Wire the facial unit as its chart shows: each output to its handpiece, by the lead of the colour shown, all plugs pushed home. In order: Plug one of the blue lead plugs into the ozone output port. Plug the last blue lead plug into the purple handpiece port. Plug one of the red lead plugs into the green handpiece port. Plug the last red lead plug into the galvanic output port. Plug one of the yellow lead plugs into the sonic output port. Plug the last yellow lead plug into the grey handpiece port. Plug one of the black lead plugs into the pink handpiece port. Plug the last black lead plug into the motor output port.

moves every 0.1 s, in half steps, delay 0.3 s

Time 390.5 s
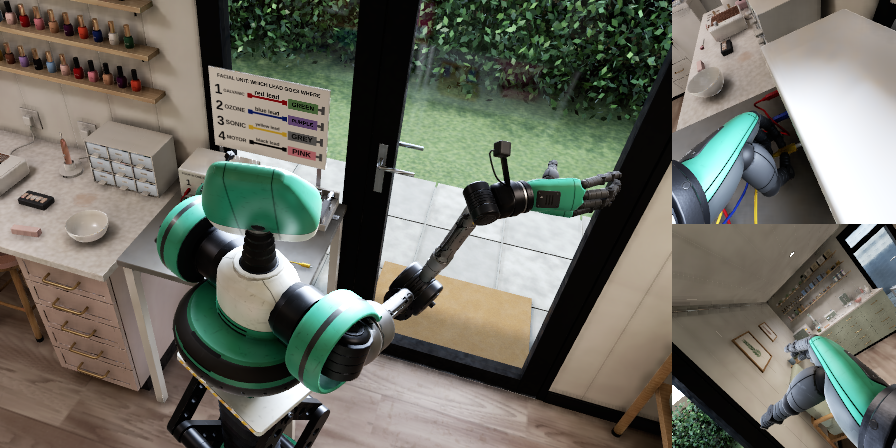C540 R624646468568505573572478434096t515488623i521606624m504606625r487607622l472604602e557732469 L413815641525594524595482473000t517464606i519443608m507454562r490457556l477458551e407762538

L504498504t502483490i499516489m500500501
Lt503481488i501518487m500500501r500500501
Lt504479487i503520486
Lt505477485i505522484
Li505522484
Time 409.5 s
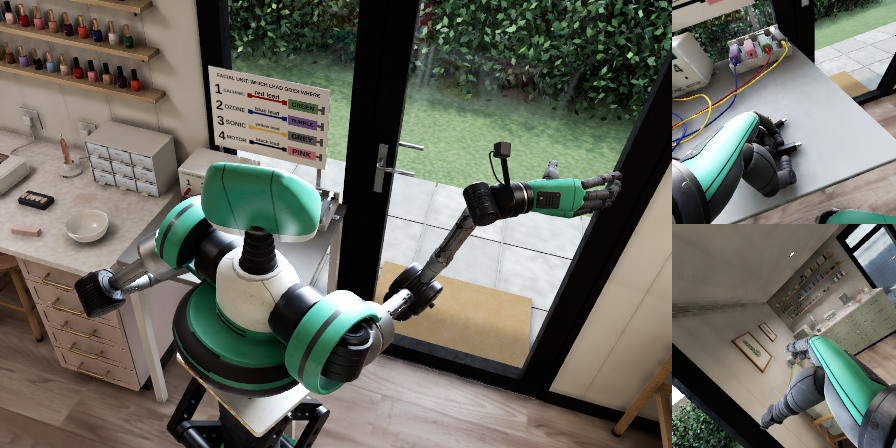C540 R624646467568505573572478434096t515488623i521606624m504606625r487607622l472604602e557732469 L456824554535593486473496404007t518470606i518438606m507457574r490460566l479461559e373757481

Lt499497500i500504501
Lt499500500i500499501
L500508498t500493496i501507497m500500499r500500499l500500499
Lt502485490i503514491m500500497r500500497l501500497
Lt503479486i505520487
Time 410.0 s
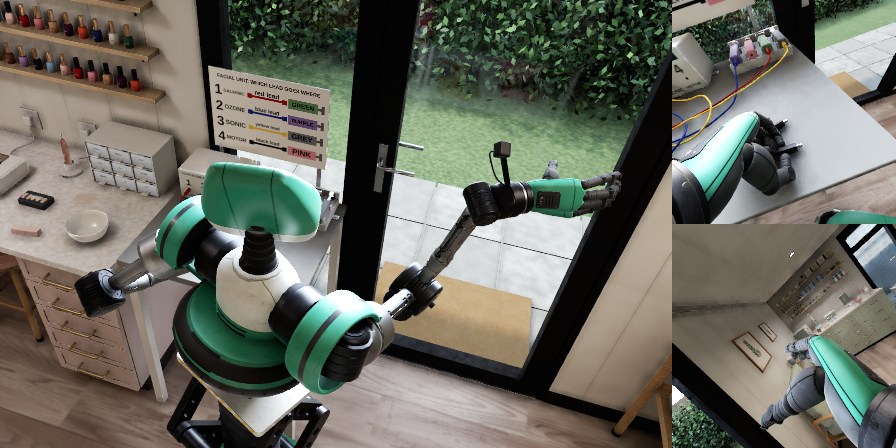C540 R624646468568505573572478434096t515488623i521606624m504606625r487607622l472604602e557732469 L456824555535593486473496404002t518466607i518441607m507457574r490460566l479461559e373757481

Lt503481488i504518489m500500497r500500497l501499497
Lt502480488i504520489m500500497r500500497l501500498
L498496496i504520488m500500497l500500498
L496482498m500500497r500500497l500500498
L494458505498496500500t502480487m500500497l500500498
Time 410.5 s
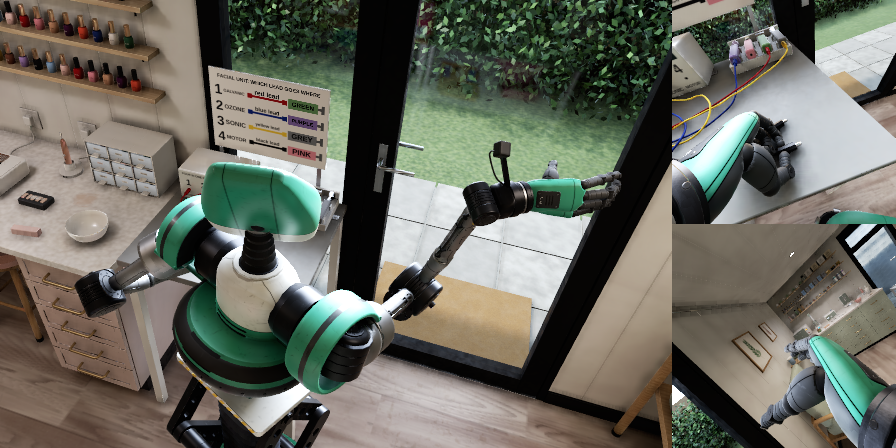C540 R624646468568505573572478434096t515488623i521606624m504606625r487607622l472604602e557732469 L456824555535593486473496404000t519464605i519442606m507457571r490460563l479461556e374757481

L495436514500492500500t501483490i503517489m500500497r500499497l500499498
L503434530498478500500t500488493i502513492m500500497r500499497l500499498
L511448553496460500500t500492496i502509495m500500497l500499498e537550513
L519466571496448500500t501489494i501511493m500499498r499499498e559574529
L523484574496444500500t502486492i500513492l500499499
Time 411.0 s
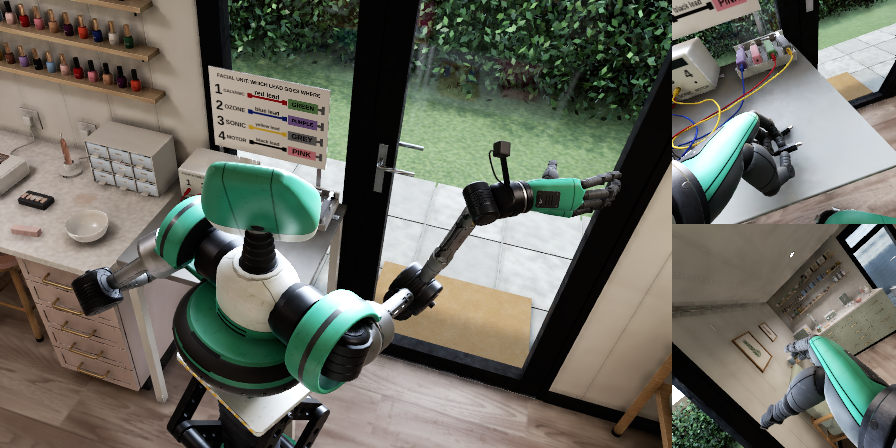C540 R624646468568505573572478434096t515488623i521606624m504606625r487607622l472604602e557732469 L455816556535593487476495403000t519464606i519443607m507457566r490460559l479460553e372756480

L525496576496444500500t502484490i500515490m500499499r499498499
L527498576496444500500t503482488i502517488
L527500574496444500500t503480487i504519487
L527500572496442502500t503479486i504519486
L527500572496442502500e597530567
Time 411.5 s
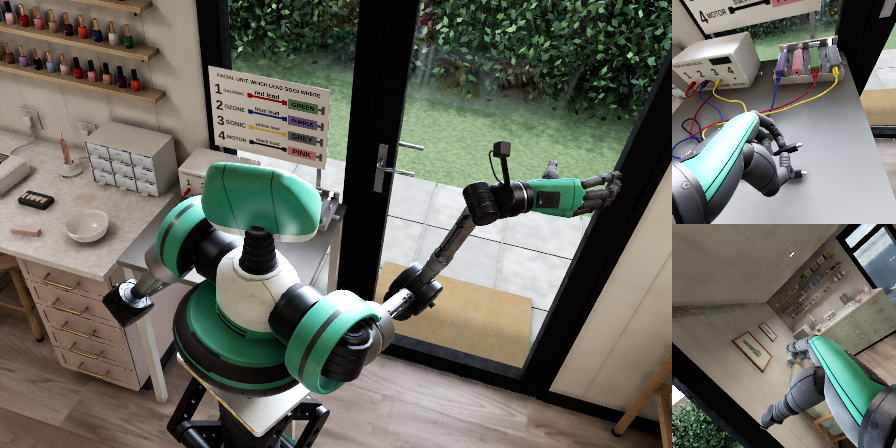C540 R624646468568505573572478434096t515488623i521606624m504606625r487607622l472604602e558732469 L460809574538592499520491402000t518464606i519443607m507456563r490458556l478459551e389773487

L527500574498444500500t503480487
L525504572498444500500
L524510566496444502500
L521514556496448502500
L516518545498454500500
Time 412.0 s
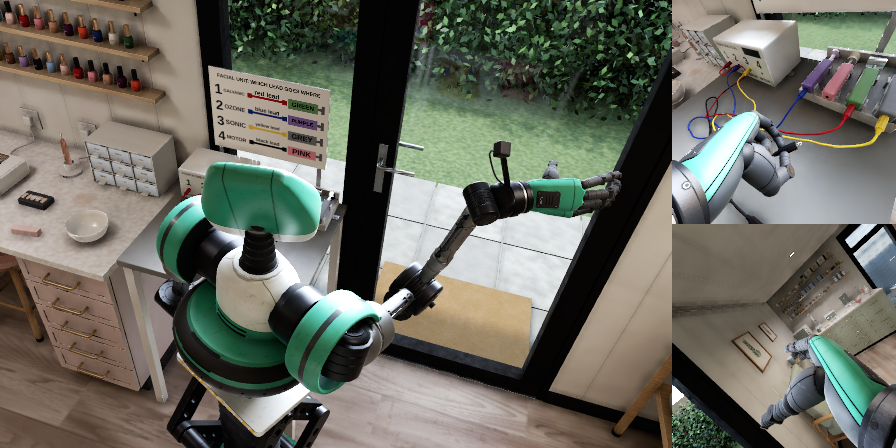C540 R624646468568505573572478434096t515488623i521606624m504606625r487607622l472604602e557732469 L467809594534593516567488427000t519464605i519443607m507455562r490457556l478458551e415784504

L513522529498464500500
L508520517498472500500
L503514510498482500500t502482489i504518487
L500506504t502484491i504517489
Lt501488494i503513492m500499499r500499499l500499499
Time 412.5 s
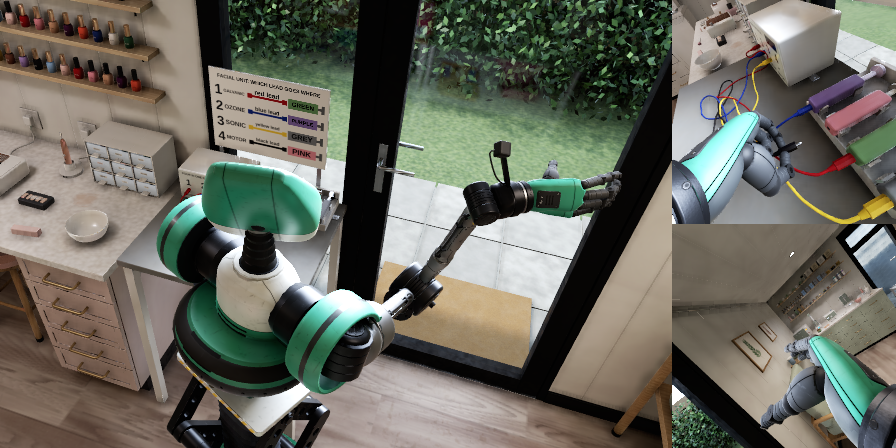C540 R624646468568505573572478434096t515488623i521606624m504606625r487607622l472604602e557732469 L472814608524594525592486463000t519464605i519443607m507455562r490457556l478458551e437782517

Lt500493497i502509495
hold
Lm500500501l500500501
hold
L500500500
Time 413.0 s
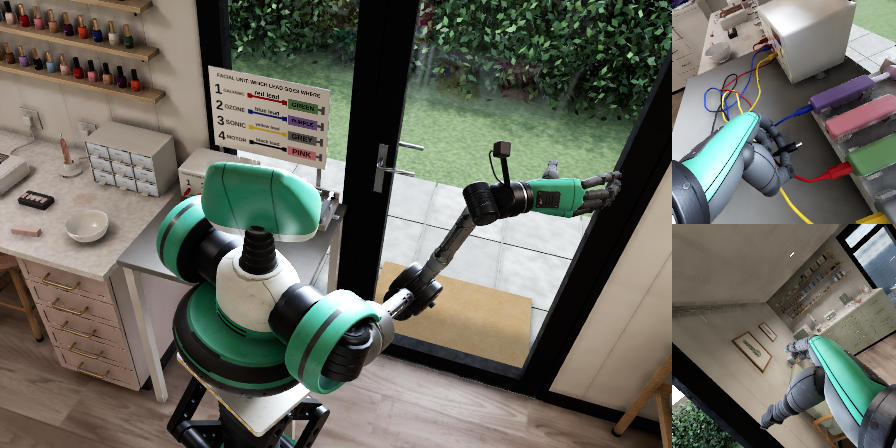C540 R624646468568505573572478434096t515488623i521606624m504606625r487607622l472604602e557732469 L472816609522594526595486471001t519464606i519443607m507454561r490457555l478458550e440781518

hold
L503500512500496500500
L511498533498488502500
L514496545496486502500
L514496543496490500500t502490495i502510494r500500501l501501500
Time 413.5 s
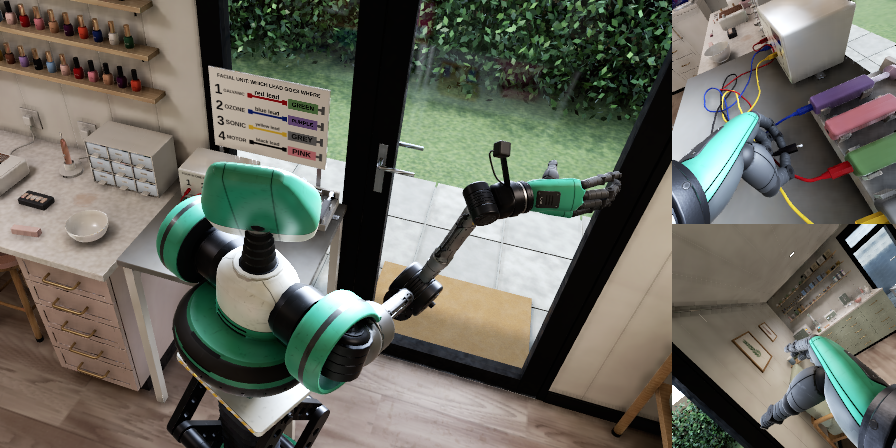C540 R624646468568505573572478434096t515488623i521606624m504606625r487607622l472604602e557732469 L472816609522594526595486471001t518465606i519443607m507454562r490456555l477457551e440781518

L511498535t502487493i502512492
L508498523t502485491i501514490
L503498514t502486492
Lt502491496i501510494r500500499
Lt503488494i501512492
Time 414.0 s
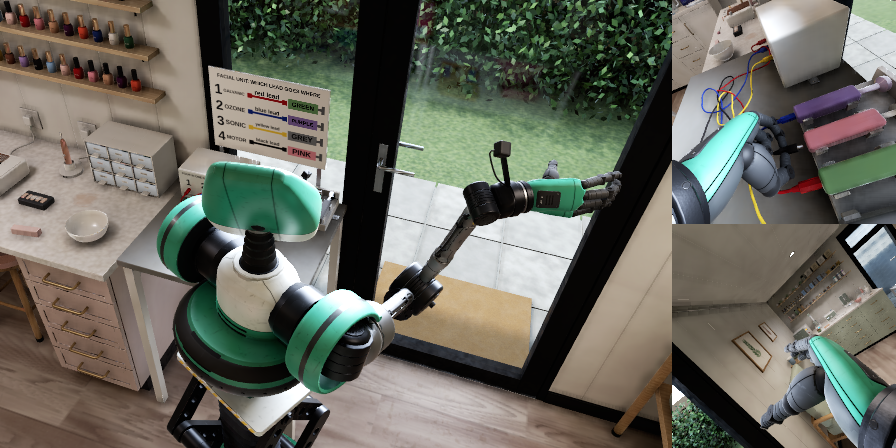C540 R624646468568505573572478434096t515488623i521606624m504606625r487607622l472604602e557732469 L476816619519595526597486479001t518465606i521443607m507454562r490457556l478458551e448774528

Lt503486492i502514491
Lt504483490i503516489
Lt504481489i502518487
L502498504500496500500t505479487i504519485
L505498508498488498500t505478487i505521485
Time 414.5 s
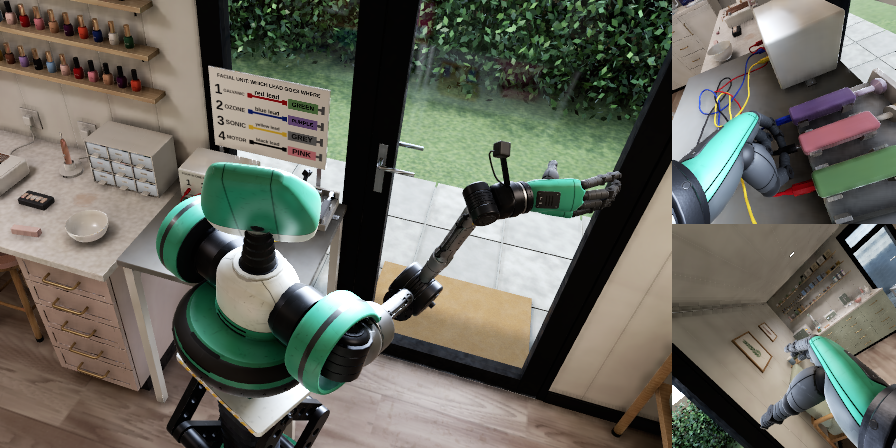C540 R624646468568505573572478434096t515488623i521606624m504606625r487607622l472604602e557732469 L476816620519595526597486479001t517464606i520443607m507454562r490457555l478458551e449773529

L507498511498484496500
L506498518497484494500
L506498520498486496500
L506496520
L506496518
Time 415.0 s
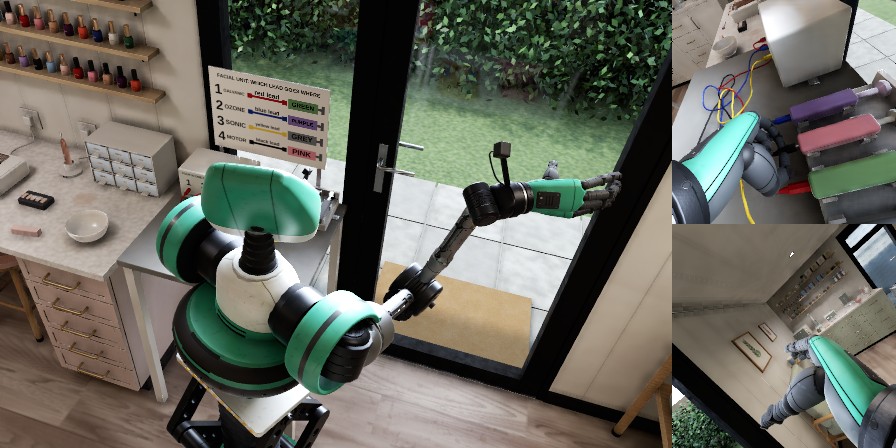C540 R624646467568505573572478434096t515488623i521606624m504606625r487607622l472604602e557732469 L477815621518595526598485486000t517464605i519443607m507454562r490457555l478458551e452771531

L503496516
L503498516t505478485i505521485
hold
hold
hold
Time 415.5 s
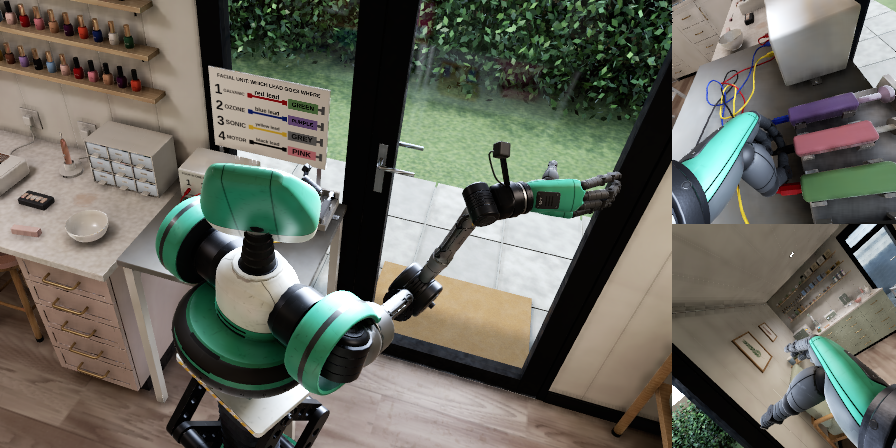C540 R624646467568504573572478434096t515488623i521606624m504606625r487607622l472604602e557732469 L477815622518595526598483492000t515463605i518442607m507454562r490457555l478458551e454768533

hold
L501498506502510502500t505487493i503514492
L498498502504520504500t501498499i501503499
L496500498503520506500t500501500i500499500e473518490
L498502498502514504500t500501500i500499500
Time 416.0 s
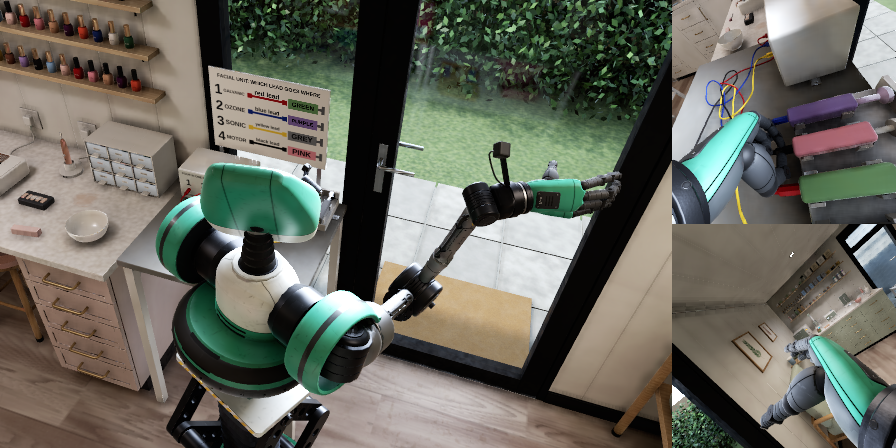C540 R624646467568504573572478434096t515488623i521606624m504606625r487607622l472604602e557732469 L477815623518595526598483492000t513463605i518442607m507454562r490457555l478458551e454768534

L498502498t500502500i500499499
Lt500503501i500498499
Lt500507501i499493500m500501503r500502502l500501502
Lt502508501m500501506r500501503l500501503
Lt503504500r500502507l501502506
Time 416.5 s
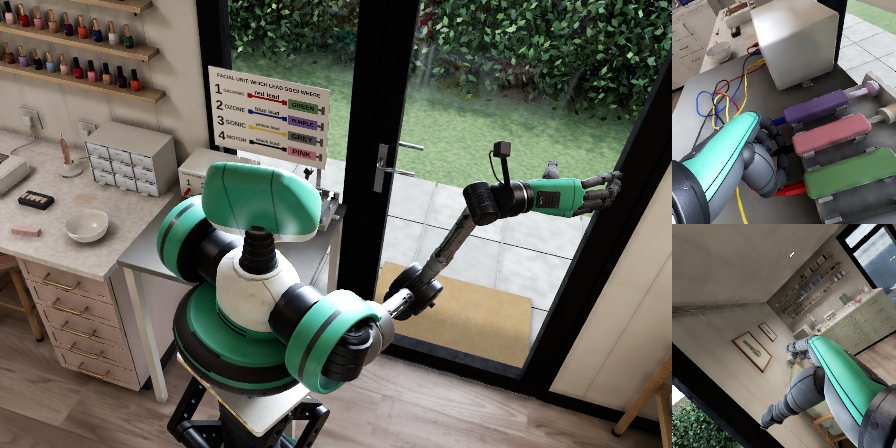C540 R624646468568505573572478434096t515488623i521606624m504606625r487607622l472604602e558732469 L477815623519595526597486479003t514465605i518440608m507454562r490457555l478458551e450772531

Li500499500m500500506r500502506l501500504
L500498498t502499500m500500505r500500502l501500502
L497482492m500501505r500500502l500500502
L495462484500502500500r500500502
L489450465502516500500
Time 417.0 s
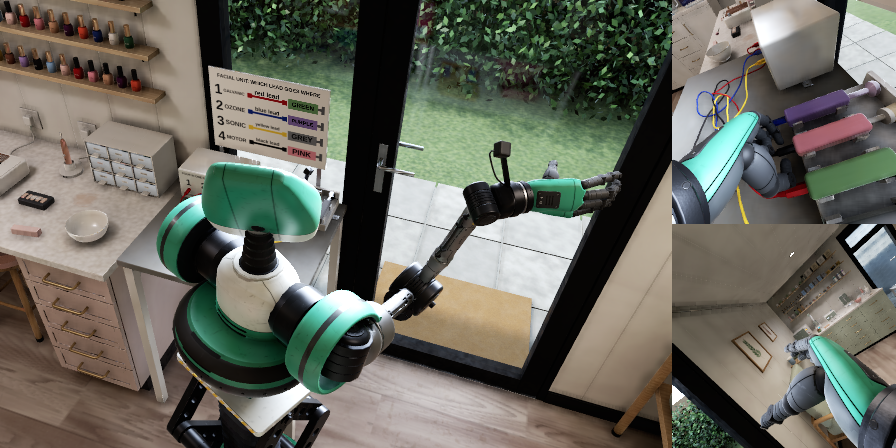C540 R624646468568505573572478434096t515488623i521606624m504606625r487607622l472604602e558732469 L477815623519595526597486479013t516472606i518434607m507456569r490459562l478460556e449772531

L485450445502532500500r500500502l500500502
L484466433504546500500r500500502
L483488429504554502500l501500501
L483502429506558501500l501501501
L486506433506560499500e402518435
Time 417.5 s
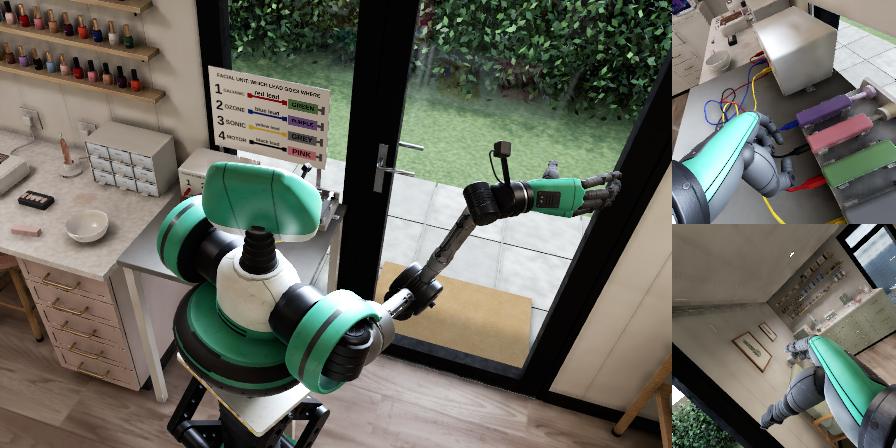C540 R624646468568505573572478434096t515488623i521606624m504606625r487607622l472604602e558732469 L475806615522594525594486468012t517472606i518434607m507457574r490459564l478460558e443777525

L486508433504562500500e398506437
L486508433504562500500e402494439
L486508433506560499500e404486441
L486508433506560497500e405476445
L486510433504560498500e407466448
